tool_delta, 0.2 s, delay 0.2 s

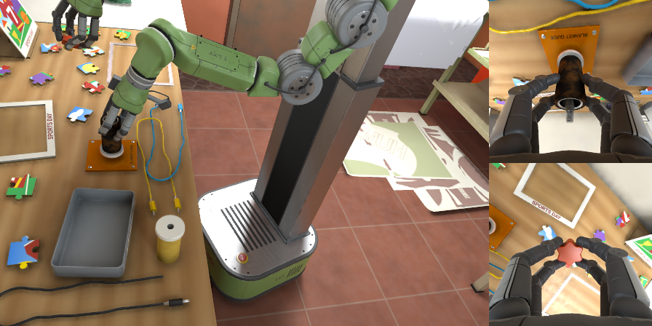R -349 512 894, -35 93 -15, -77 -19 61, 19, tips 19 -18 145, 18 16 145, -18 15 144, -18 -16 145. L -207 609 700, -42 91 -5, 11 0 -99, 30, tips 19 23 146, 18 -23 146, -18 -22 146, -18 21 145. Base. Camera 706, 13 68 72, 98 -18 0

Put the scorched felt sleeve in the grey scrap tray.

R500500500500500500485t499512495i500482492m500484493r500517492 L493500488500500500485t500489496i500515495m500513495r500488496 B500500500
